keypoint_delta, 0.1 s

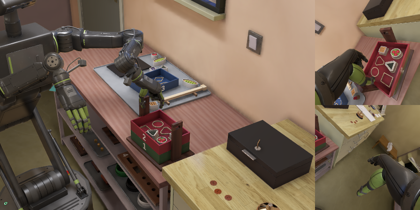R -276 834 1209, 0 100 0, 65 0 -76, 96, tips 15 -12 123, 21 106 124, 4 106 125, -13 107 122, -28 104 102. L -18 919 1445, 2 100 4, -100 2 2, 37, tips 15 -12 124, 15 -83 126, 6 -43 74, -10 -40 66, -21 -39 59. Base. Camera 1108, 0 54 84, 100 0 0

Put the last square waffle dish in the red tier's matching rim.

R500500500 L504483519499499498489501515t500497500i500504500m500500501r499500500l500500500 B500500500
